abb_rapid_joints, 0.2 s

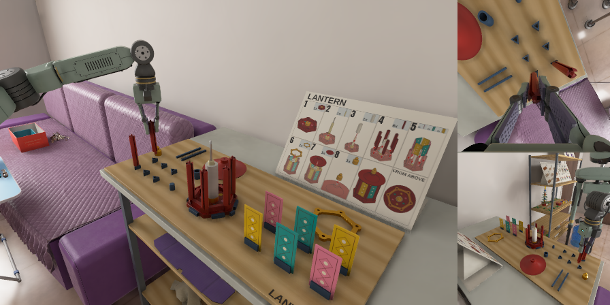R joints -28 105 82 72 78 102 93, 814 -102 151, 0 0 -100, -65 76 0, 18. Torso joints 579. Base. Camera 116 -719 480, 82 38 -43, 42 -91 0
MoveAbsJ [-27.7,104.8,81.8,72.3,78.1,102.2,92.5], vmax, fine, tool0;
g_MoveTo 17.6;
Set_torso [579.4];
Set_base [0.0,0.0,0.0];

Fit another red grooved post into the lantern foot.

MoveAbsJ [-23.8,105.9,81.7,72.0,77.2,102.8,88.7], vmax, fine, tool0;
g_MoveTo 9.8;
